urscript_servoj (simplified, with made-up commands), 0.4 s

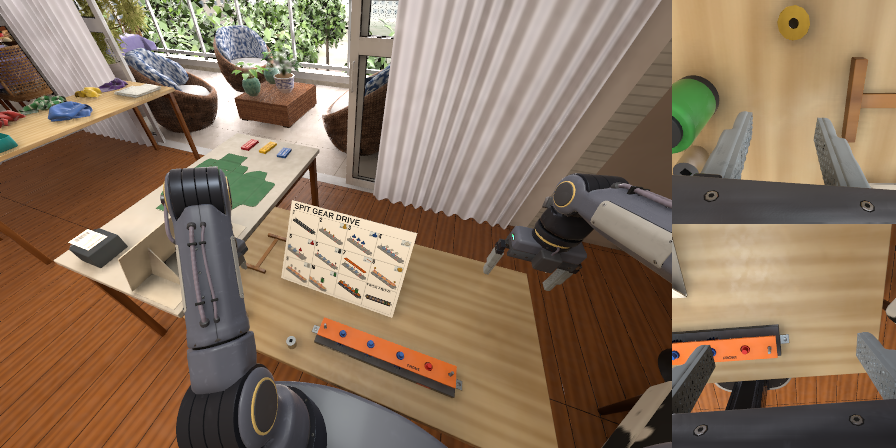R joints -5 22 1 87 -21 74 12, 482 -238 1122, 0 0 -100, 0 -100 0, 110. L joints 21 45 -34 88 15 39 31, 401 522 858, 0 0 -100, 100 -9 0, 48. Torso joints 581. Base. Camera 49 29 1597, 66 25 -71, 35 -94 0
right: servoj([-0.0814, 0.3819, 0.0128, 1.5155, -0.3667, 1.2963, 0.2028])
right: rq_move(0)
left: servoj([0.3671, 0.7916, -0.5951, 1.5299, 0.2579, 0.6761, 0.5341])
left: rq_move(145)
set_torso([0.581])
set_base([0.000, 0.000, 0.0000])

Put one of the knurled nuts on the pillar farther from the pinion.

left: servoj([0.5420, 0.9110, -0.5466, 1.2634, 0.2794, 0.7834, 0.4498])
